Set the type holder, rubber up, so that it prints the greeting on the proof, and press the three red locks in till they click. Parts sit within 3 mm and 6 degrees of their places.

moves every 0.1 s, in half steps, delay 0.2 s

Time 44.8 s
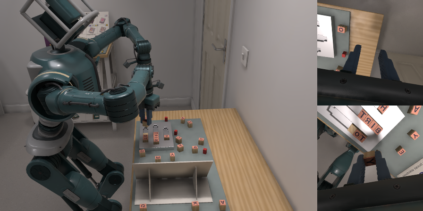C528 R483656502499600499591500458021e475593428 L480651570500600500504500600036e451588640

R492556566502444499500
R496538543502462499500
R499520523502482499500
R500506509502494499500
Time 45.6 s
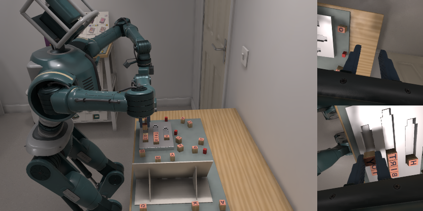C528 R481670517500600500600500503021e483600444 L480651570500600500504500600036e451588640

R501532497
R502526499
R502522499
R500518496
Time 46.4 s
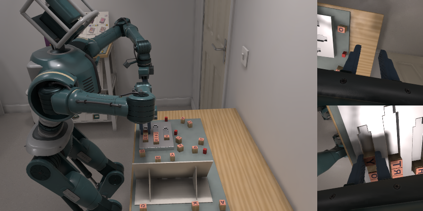C528 R481679516500600500600500503024e483606444 L480651570500600500504500600036e451588640

hold
R502496499
R502480499
R500466500
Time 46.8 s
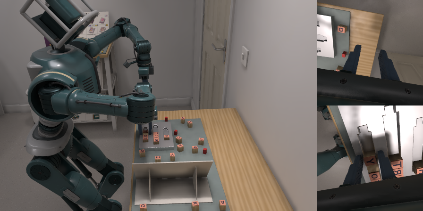C528 R481678516500600500600500503031e483605443 L480651570500600500504500600036e451588640

R498470501
R503480501499502498504
R514488504498510501500
R532492513498522501500
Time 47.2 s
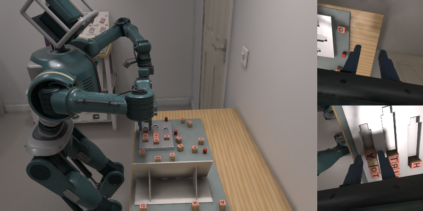C528 R482672516500600500600500502031e483602443 L480651570500600500504500600036e451588640

R561490524500544500500
R587486535500564500500e510492540
R603488540500576500500
R615492545499584498500
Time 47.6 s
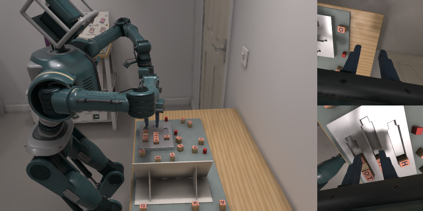C528 R494670521499600500596501471035e484601448 L480651570500600500504500600036e451588640

R618502546499586498500
R618508546499586498500
R603512540500576500500
R583514533501562497500
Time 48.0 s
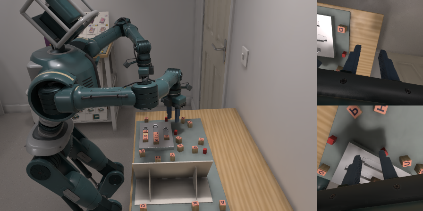C528 R519669531499600499559500419035e487604465 L480651570500600500504500600036e451588640

R552512522501540497500
R529506512501522497500
R514502504499510498500
hold
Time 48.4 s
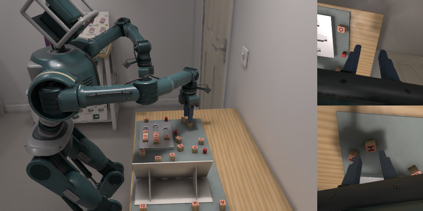C528 R532671536499600500529500404035e486607478 L480651570500600500504500600036e451588640

R500502500
hold
hold
hold
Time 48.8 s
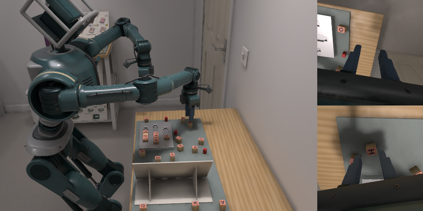C528 R533672536500600500528500404035e486607479 L480651570500600500504500600036e451588640

R504506498
R505514497
R505522497500502500500
R504524498
R502526499
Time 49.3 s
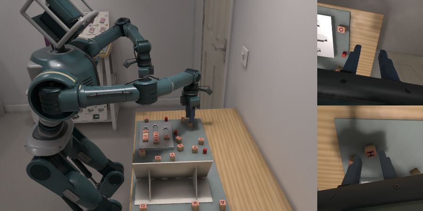C528 R533674536500600500527500404035e486609480 L480651570500600500504500600036e451588640

R502524499
R500518500
R500512500502500499465
hold
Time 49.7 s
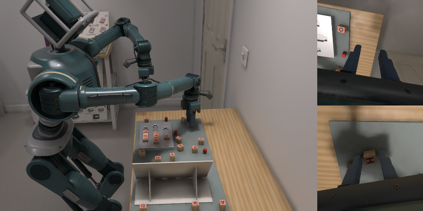C528 R534679536500600500527500404035e485612481 L480651570500600500504500600036e451588640

R500500500500500500500
hold
R498496501500498500500
R490480494500490500500
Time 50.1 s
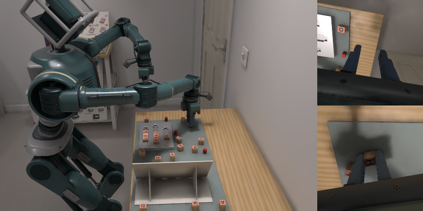C528 R534680536500600500527500404021e485612480 L480651570500600500504500600036e451588640

R476462488500478500500
R453450480500456500500
R432450471500436500500
R418464462501422502500
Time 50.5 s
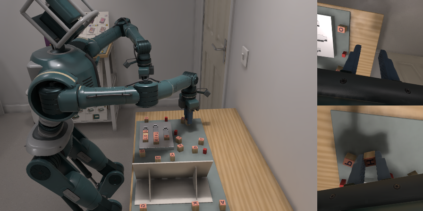C528 R528673533501600500545500411021e487607472 L480651570500600500504500600036e451588640

R408478459499414503500
R405492458499412503500
R405502458501412502500
R416508461501422502500e489494449
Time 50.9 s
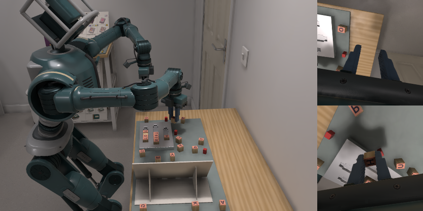C528 R509668525501600500588499453021e486602454 L480651570500600500504500600036e451588640

R431510469498436501500
R454508482498456501500
R476506490498476501500
R491504496
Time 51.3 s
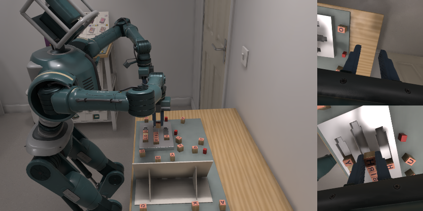C528 R494669518501600500600499499021e484601445 L480651570500600500504500600036e451588640

R497502499501498502500
R500500500
hold
R500502500
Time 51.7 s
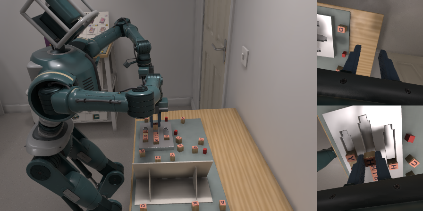C528 R493670518500600500600500503021e483601445 L480651570500600500504500600036e451588640

R500514500
R501528497
R501532497
R500528500
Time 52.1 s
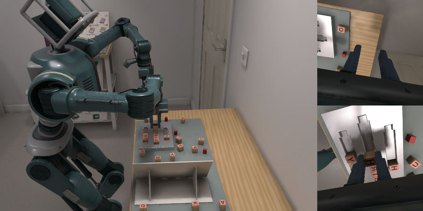C528 R493673517499600500600501503021e484603445 L480651570500600500504500600036e451588640

R499522498
R500518496
R500510496
R499506498500500500510
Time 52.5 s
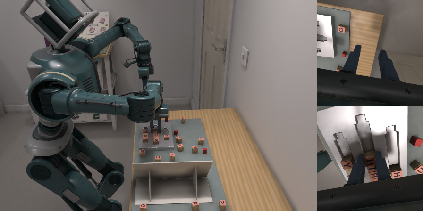C528 R493678517500600500600500503021e484606445 L480651570500600500504500600036e451588640

hold
hold
hold
R502496499
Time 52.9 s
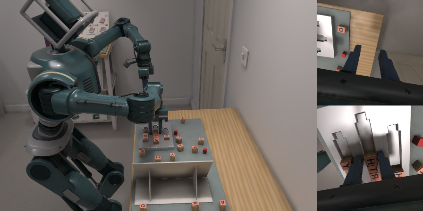C528 R492679517500600500600500503031e484606445 L480651570500600500504500600036e451588640

R498468496
R490436490500496500500
R471416475500492500500
R450412461500488500504
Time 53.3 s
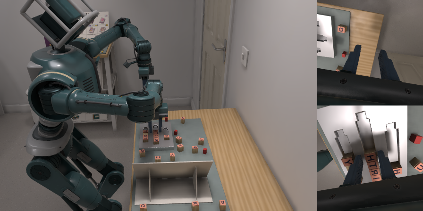C528 R492674516500600500600500503031e483605444 L480651570500600500504500600036e451588640

R432430441500488500500
R423458423500486500500e455470420
R446504408498486501500
R477544401498486501500
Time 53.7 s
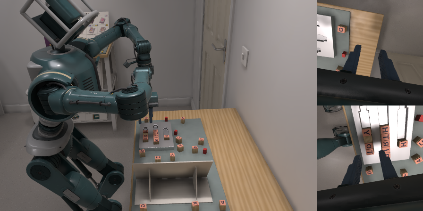C528 R478657503501600501599499514035e476594429 L480651570500600500504500600036e451588640

R505562416499488503500
R519560438499488503500
R519544463
R508526482499496498500
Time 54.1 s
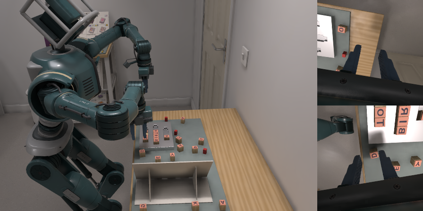C528 R478668485500600501597500523035e465601413 L480651570500600500504500600036e451588640

R504510495499498498500
hold
R500500500
hold
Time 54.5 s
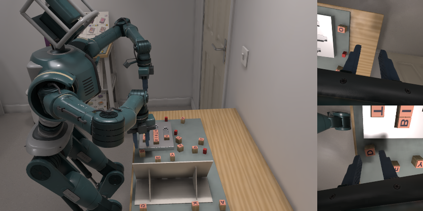C528 R479671483500600500597500525035e464603411 L480651570500600500504500600036e451588640

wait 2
R498514501
R498528501500502500500
R498536501
R501534502
